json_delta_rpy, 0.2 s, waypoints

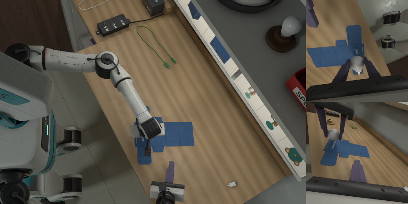R 607 -135 63, 30 79 -53, 95 -22 20, 0. L 503 14 72, 0 24 -97, -100 -1 -1, 53. Base. Camera 374 -364 1373, 13 37 -92, 99 -9 10

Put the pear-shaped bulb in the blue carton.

{"right": {"position": {"x": 0.0, "y": 0.1, "z": 0.0}}, "left": {"position": {"x": 2.3, "y": -4.4, "z": -38.0}, "rotation": {"roll": -0.4, "pitch": 0.6, "yaw": 0.0}, "grip": 0.53}, "base": {"forward": -0.1, "left": 0.0, "turn_left": 0.0}}
